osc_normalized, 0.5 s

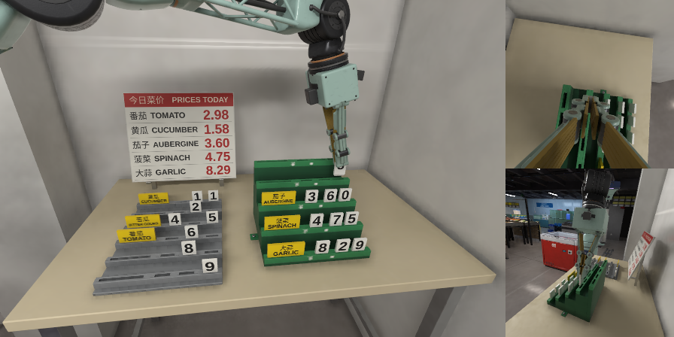R 1101 384 202, 28 0 -96, 0 -100 0, 5. Base. Camera 783 -219 456, 11 90 -41, 99 -12 1

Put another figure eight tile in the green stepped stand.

[0.007, 0.010, -0.030, 0.000, 0.000, 0.000, 1.00, 0.000, 0.000, 0.000]
